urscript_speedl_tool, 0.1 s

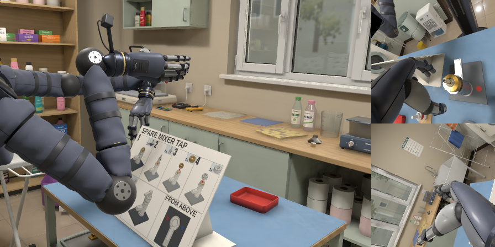R -50 23 991, 38 -11 92, 92 17 -36, 96, tips 15 -12 123, 21 106 124, 4 106 125, -13 107 122, -28 104 102. L -168 323 1307, 7 100 1, 28 -3 96, 73, tips 15 -3 125, 24 -91 126, 6 -91 126, -10 -40 66, -21 -39 59. Base. Camera 527, 1 21 98, 100 -3 0

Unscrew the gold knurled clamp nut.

speedl(in_tool([0.000, 0.000, 0.000, 0.00, 0.00, 0.00]), a=5) # right
rq_move(0) # right
set_thumb([0.000, 0.000, 0.000]) # right
set_index([0.000, 0.000, 0.000]) # right
set_middle([0.000, 0.000, 0.000]) # right
set_ring([0.000, 0.000, 0.000]) # right
set_little([0.000, 0.000, 0.000]) # right
speedl(in_tool([0.052, -0.037, -0.013, 0.07, 0.19, 0.28]), a=5) # left
rq_move(61) # left
set_thumb([0.000, 0.000, 0.000]) # left
set_index([0.000, 0.000, 0.000]) # left
set_middle([0.000, 0.000, 0.000]) # left
set_ring([0.000, 0.000, 0.000]) # left
set_little([0.000, 0.000, 0.000]) # left
set_base([0.000, 0.000, 0.00])
